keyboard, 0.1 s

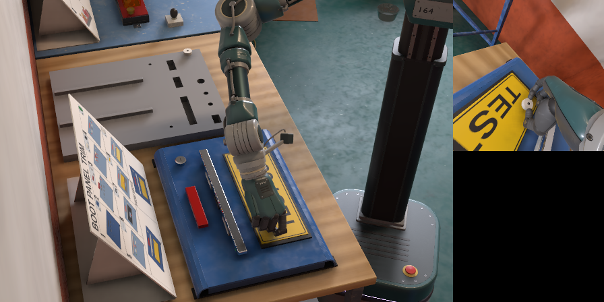R 107 1224 1060, -3 100 -1, 48 0 -88, 9, tips 11 30 107, 19 63 108, 7 45 62, -10 42 56, -22 42 51. Base. Camera 1271, 1 68 73, 100 -1 0

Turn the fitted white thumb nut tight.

> e4 x9 thumb 1 0 -1 ring 0 1 -1
